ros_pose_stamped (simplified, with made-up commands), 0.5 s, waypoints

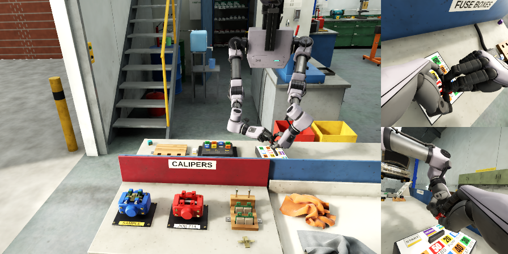R 592 29 126, -3 78 -63, 60 52 61, 3, tips 15 38 124, 21 56 125, 5 55 125, -12 43 56, -28 40 51. L 589 39 108, -61 -57 -55, -75 18 64, 14, tips 15 -26 109, 22 -64 110, 5 -45 62, -12 -43 56, -28 -40 51. Base. Camera 1979 -106 884, -87 -21 -45, -22 98 -3
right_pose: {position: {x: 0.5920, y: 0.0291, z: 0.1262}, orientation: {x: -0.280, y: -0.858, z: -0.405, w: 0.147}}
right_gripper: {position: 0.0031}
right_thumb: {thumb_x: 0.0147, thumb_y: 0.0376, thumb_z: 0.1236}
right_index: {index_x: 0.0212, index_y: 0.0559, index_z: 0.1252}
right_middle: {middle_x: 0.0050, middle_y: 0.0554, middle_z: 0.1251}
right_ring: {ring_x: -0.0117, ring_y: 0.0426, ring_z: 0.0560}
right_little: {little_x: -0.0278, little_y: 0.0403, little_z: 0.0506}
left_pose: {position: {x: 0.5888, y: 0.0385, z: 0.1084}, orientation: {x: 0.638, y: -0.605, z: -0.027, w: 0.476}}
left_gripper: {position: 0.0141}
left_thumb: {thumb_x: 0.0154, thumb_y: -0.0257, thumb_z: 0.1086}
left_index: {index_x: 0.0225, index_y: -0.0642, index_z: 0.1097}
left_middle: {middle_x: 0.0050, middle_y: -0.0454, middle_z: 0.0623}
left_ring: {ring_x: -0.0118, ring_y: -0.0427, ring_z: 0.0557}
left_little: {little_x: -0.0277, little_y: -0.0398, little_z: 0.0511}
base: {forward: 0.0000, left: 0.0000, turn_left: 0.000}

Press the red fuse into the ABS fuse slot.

right_pose: {position: {x: 0.5923, y: 0.0276, z: 0.1260}, orientation: {x: -0.280, y: -0.858, z: -0.405, w: 0.147}}
right_gripper: {position: 0.0000}
right_thumb: {thumb_x: 0.0181, thumb_y: 0.0620, thumb_z: 0.1122}
right_index: {index_x: 0.0203, index_y: 0.0413, index_z: 0.1192}
right_middle: {middle_x: 0.0050, middle_y: 0.0417, middle_z: 0.1181}
right_ring: {ring_x: -0.0116, ring_y: 0.0426, ring_z: 0.0559}
right_little: {little_x: -0.0274, little_y: 0.0396, little_z: 0.0512}
left_pose: {position: {x: 0.5889, y: 0.0365, z: 0.1086}, orientation: {x: 0.638, y: -0.605, z: -0.027, w: 0.476}}
left_gripper: {position: 0.0000}
left_thumb: {thumb_x: 0.0177, thumb_y: -0.0352, thumb_z: 0.1060}
left_index: {index_x: 0.0215, index_y: -0.0537, index_z: 0.1046}
left_middle: {middle_x: 0.0050, middle_y: -0.0454, middle_z: 0.0622}
left_ring: {ring_x: -0.0116, ring_y: -0.0423, ring_z: 0.0560}
left_little: {little_x: -0.0273, little_y: -0.0395, little_z: 0.0514}
base: {forward: 0.0000, left: 0.0008, turn_left: 0.000}
